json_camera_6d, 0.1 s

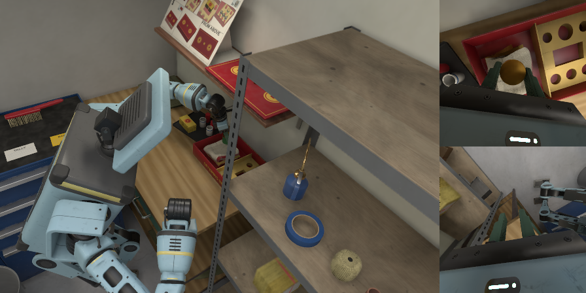R -141 346 1125, -8 73 68, -98 5 -18, 26. L 40 -53 1596, 28 68 68, 9 69 -72, 47. Base. Camera 1182, 9 -73 -68
{"right": {"position": [-0.141, 0.346, 1.125], "rotation": [0.166, 0.682, -0.713, -0.983, 0.053, -0.178], "gripper": 0.026}, "left": {"position": [0.040, -0.053, 1.596], "rotation": [0.955, -0.267, -0.132, 0.092, 0.686, -0.722], "gripper": 0.047}, "base": [0.000, 0.000, 0.000]}

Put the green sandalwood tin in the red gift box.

{"right": {"position": [-0.141, 0.346, 1.125], "rotation": [0.166, 0.682, -0.712, -0.983, 0.053, -0.178], "gripper": 0.026}, "left": {"position": [0.083, -0.023, 1.570], "rotation": [0.941, -0.332, -0.065, 0.191, 0.681, -0.707], "gripper": 0.043}, "base": [0.000, 0.000, 0.000]}
